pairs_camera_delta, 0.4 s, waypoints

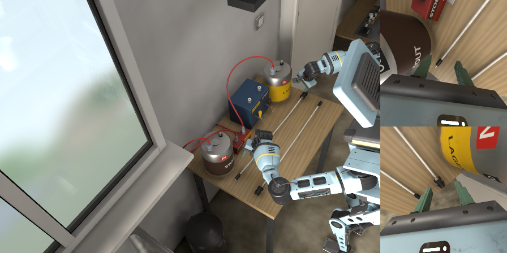R 677 -246 2113, 4 32 95, -52 -80 29, 56. L 319 164 1901, -21 54 82, 92 38 -2, 56. Base. Camera 2525, -16 -61 -78

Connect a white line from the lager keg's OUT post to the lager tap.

R: position x=+25 y=+38 z=+65 rotation rx=+6.1 ry=+10.3 rz=-26.4 | L: position x=-30 y=+64 z=+18 rotation rx=-23.1 ry=+6.9 rz=+15.7 | base forward=+0 left=+0 turn_left=+0.0
